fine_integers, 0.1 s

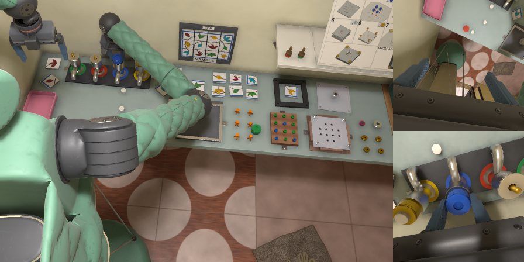R 789 -195 919, 0 0 -100, 18 98 0, 43. L 444 -37 1346, 0 0 -100, 0 -100 0, 110. Camera -303 -366 2200, 47 -10 -88, -11 -99 6
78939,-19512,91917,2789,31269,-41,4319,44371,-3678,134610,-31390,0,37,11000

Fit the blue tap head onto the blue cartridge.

79042,-19599,91776,2759,31284,-45,3335,44529,-3707,134648,-31385,5,31,11000
